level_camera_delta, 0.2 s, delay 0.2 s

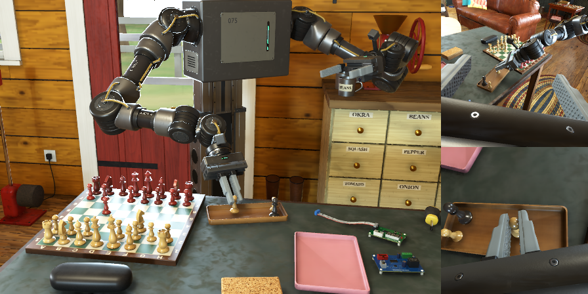R 36 483 1048, 29 65 -71, -93 0 -38, 12. L 336 204 1289, -86 17 -48, -47 12 88, 110. Camera 534, 0 31 95, 100 0 0

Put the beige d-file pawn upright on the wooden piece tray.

R500511499500500500488 L500500500500500500500
